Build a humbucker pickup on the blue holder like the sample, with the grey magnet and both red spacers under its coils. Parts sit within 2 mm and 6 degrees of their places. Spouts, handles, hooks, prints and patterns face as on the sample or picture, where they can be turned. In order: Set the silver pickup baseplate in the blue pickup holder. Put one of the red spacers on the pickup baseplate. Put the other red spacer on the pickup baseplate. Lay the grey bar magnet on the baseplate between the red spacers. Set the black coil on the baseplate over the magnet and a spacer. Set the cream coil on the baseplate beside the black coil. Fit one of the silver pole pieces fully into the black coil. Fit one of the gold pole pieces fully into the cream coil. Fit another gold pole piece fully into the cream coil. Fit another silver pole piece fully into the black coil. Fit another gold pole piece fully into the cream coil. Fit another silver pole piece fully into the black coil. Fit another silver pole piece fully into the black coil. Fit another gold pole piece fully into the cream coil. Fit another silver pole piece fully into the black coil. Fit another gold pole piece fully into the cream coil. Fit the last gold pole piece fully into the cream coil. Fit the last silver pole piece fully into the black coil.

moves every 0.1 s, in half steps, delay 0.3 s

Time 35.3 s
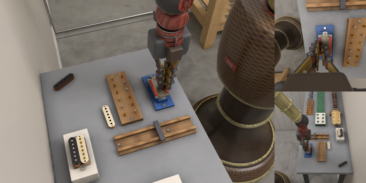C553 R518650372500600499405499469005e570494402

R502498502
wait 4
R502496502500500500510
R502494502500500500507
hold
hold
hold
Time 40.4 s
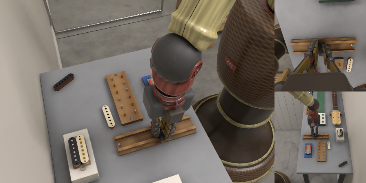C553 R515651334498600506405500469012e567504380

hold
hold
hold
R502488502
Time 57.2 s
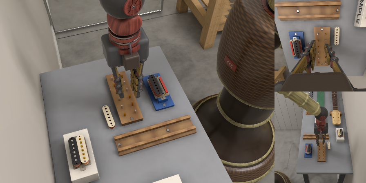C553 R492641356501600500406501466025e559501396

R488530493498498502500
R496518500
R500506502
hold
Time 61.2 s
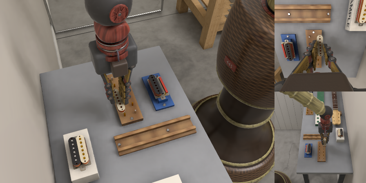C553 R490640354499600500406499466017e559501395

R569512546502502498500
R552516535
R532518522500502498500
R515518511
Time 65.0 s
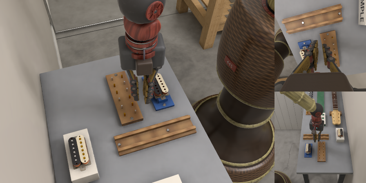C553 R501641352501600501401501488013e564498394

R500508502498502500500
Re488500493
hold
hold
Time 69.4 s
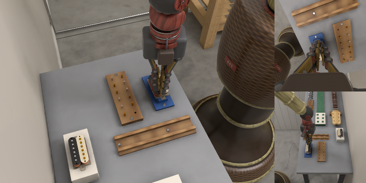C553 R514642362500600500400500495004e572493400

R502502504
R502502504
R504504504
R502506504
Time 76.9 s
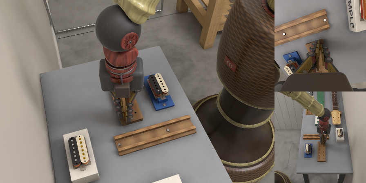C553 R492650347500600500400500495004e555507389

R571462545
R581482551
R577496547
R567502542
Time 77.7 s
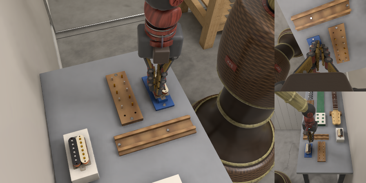C553 R513638360499600499400499495004e573492400

R506506504
hold
hold
hold
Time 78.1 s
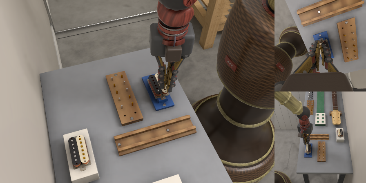C553 R519641364500600500400500495004e575491401

Re485500491
R500500502
R500504502
R502506504
R502502504
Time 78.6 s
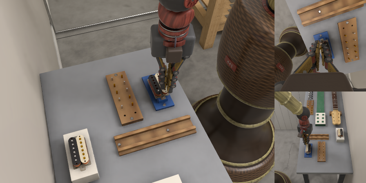C553 R519642364500600500400500495004e574491401

R502502504
R502502502
R502504502
R502504502
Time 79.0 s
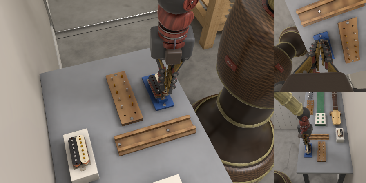C553 R519643364500600500400500495004e573492400

R502506504
R502506504
hold
hold
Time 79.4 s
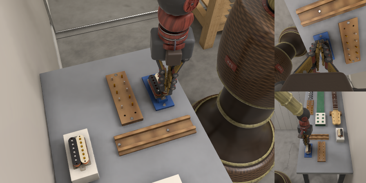C553 R519644364500600500400500495004e573492400

R502500502500500500510
R500496502500500500505
hold
hold
hold
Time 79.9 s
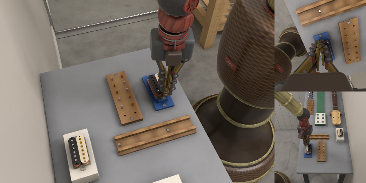C553 R519644364500600500400500495004e573492400

R502494504498498500500
R502492504496486498500
R502488504492472499500
R502486504490464499500
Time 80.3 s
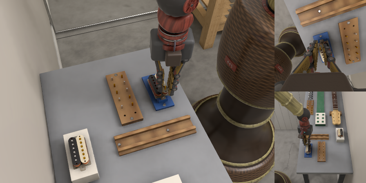C553 R519644364500600500400500495011e573492400

R502486504492466499500
R502490502494478498500
hold
R500498502
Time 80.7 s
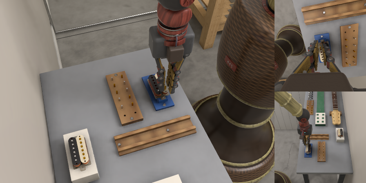C553 R519643364501600495402500478011e573491402

hold
hold
hold
R502496504500500502489
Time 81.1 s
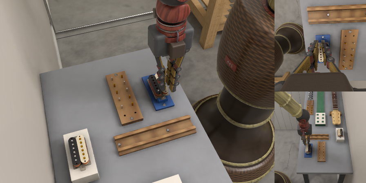C553 R519642364502600493405500469011e573491403

hold
R502496502500500500500
hold
hold
hold
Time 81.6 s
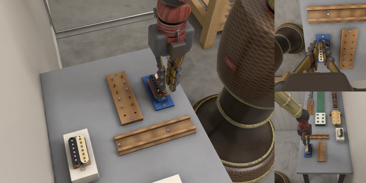C553 R519642364502600493405499469011e574491403

hold
hold
R500498502
R500502502
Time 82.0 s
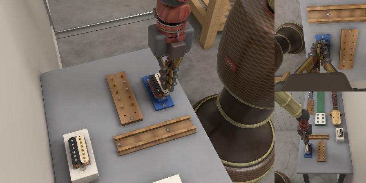C553 R519642364502600493405500469000e574491403

R502506504
R504512504
R502514504
R504522504
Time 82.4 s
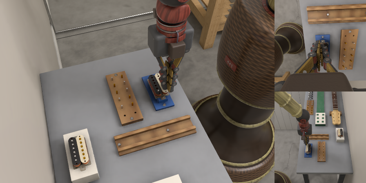C553 R519642364502600493405500469000e573491403

R504524504
R504522504
hold
hold
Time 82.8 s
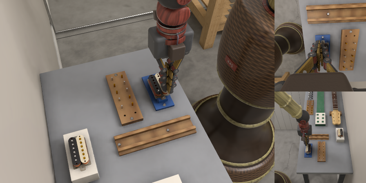C553 R519644364502600493405499469000e572492402

R504498504500500500510
R498482502500502500507
R475464492502508500500
R449454483504516500500
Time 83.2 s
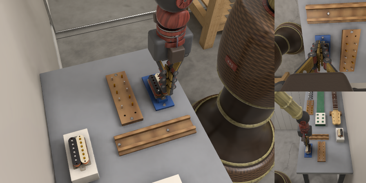C553 R519646364502600493405499469000e571493402

R424472473506522502500
R412496468506524502500
R422526471506524502500
R443544482506520502500
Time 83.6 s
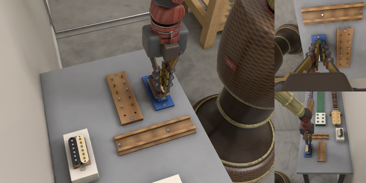C553 R514640362501600495403500474011e572492402

R474550494504514502500
R494544500500508502500
R504532502
R502518504
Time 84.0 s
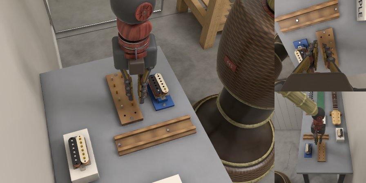C553 R498645356501600500400501491013e560500395

R500506502
hold
hold
hold
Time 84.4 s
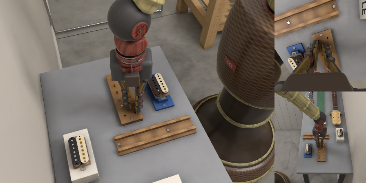C553 R497652355500600500400500494013e556505392

R502496502500500500487
hold
hold
hold
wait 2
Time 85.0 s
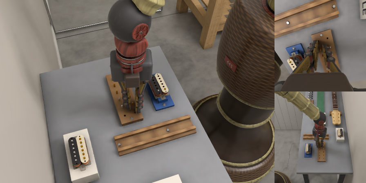C553 R497653355500600500400500494013e556505392

hold
hold
hold
hold
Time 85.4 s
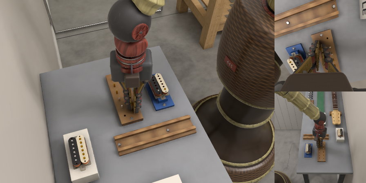C553 R497653355500600500400500494004e556505392

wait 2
R500488504
R500476504
R502456504
R510442505
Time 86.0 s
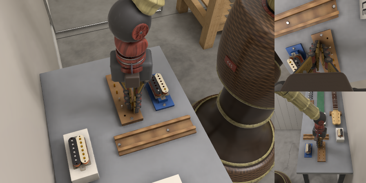C553 R497653355500600500400500494004e556505392

R535440518
R560448530
R575470539
R575490537
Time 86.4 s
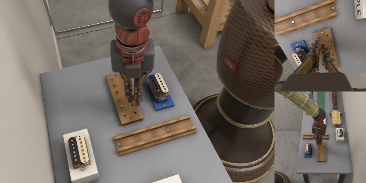C553 R498644356500600500400500494004e560500395

R562506532
R546512523
R527514514
R517514509
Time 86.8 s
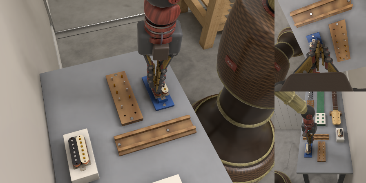C553 R513639363499600499400499494004e572492401

R506508506
hold
hold
hold
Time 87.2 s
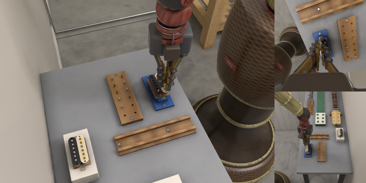C553 R518642366500600500400500494004e574491402

hold
R500500502
R500504502
R502504502
R502502502
R502502504
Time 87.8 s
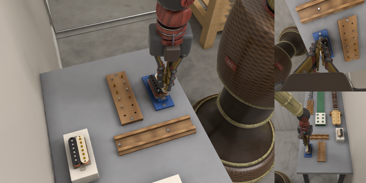C553 R518643366500600500400500494004e573491401

R502504504
R502504504
R502504502
R502506504
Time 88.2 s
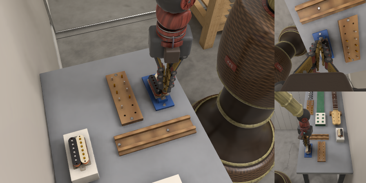C553 R518644366500600500400500494004e573492401

R502506504
hold
hold
R502500502500502500510
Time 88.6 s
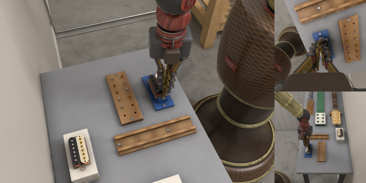C553 R518645366500600500400500494003e572493401

R500496502500502500505
R500496502500500500500
hold
hold
R502496504498498500500
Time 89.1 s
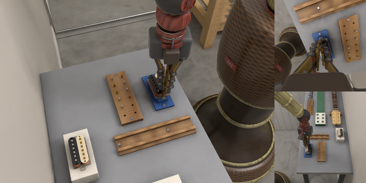C553 R518645366500600500400500495003e572493401

R502490504496486500500
R502486506492472499500
R502484506490466499500
R502484506490466499500
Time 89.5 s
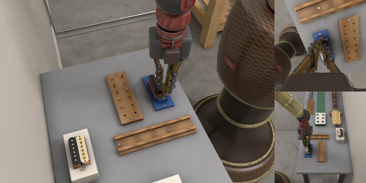C553 R518645366500600499400500493011e572493401

R502488504494478500500
hold
hold
hold
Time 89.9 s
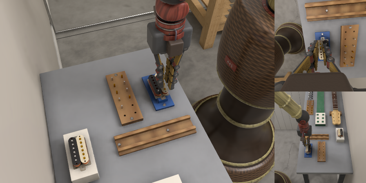C553 R518642367502600493405499470011e574491404

R500496502500500500489
R500496504
hold
hold
hold
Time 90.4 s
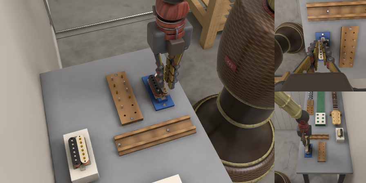C553 R518642366502600493405499469011e574491404

hold
hold
hold
hold
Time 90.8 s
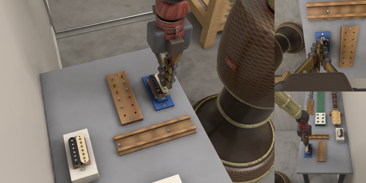C553 R518642367501600493405499469000e574491404

R500500502
R502504502
R502510502
R502514504
R504520504500500498500
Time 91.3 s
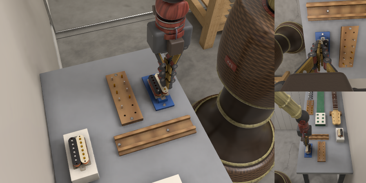C553 R518642367501600493405499469000e574491404

R504524504
R504522504
R504516506
hold
